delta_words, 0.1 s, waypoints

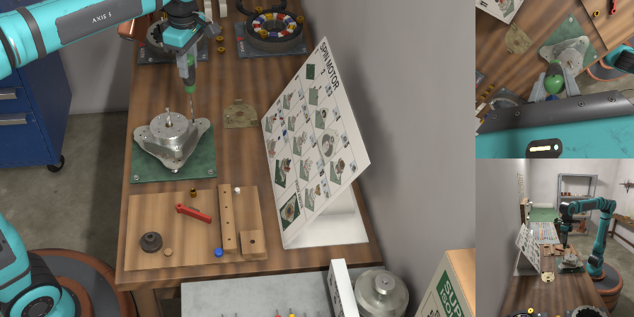R -126 754 1007, 0 100 0, -42 0 -91, 31. Camera 1801, -1 73 69, 100 1 0

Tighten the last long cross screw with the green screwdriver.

R down 4 cw 7 close 9
